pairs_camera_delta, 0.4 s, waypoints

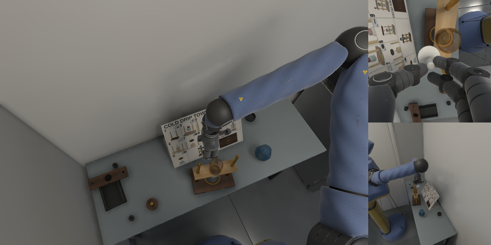R 104 122 1046, 1 48 88, 20 86 -47, 2, tips 0 -14 176, 15 15 179, -15 7 177. Base. Camera 1342, -1 -46 -89

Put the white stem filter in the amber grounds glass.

position x=+43 y=+42 z=-3 rotation rx=-0.2 ry=+0.5 rz=-0.2 grip=-2 thumb thumb_x=+0 thumb_y=+5 thumb_z=-2 index index_x=+0 index_y=-7 index_z=-2 middle middle_x=+0 middle_y=+0 middle_z=+0 | base forward=+0 left=+1 turn_left=+0.0
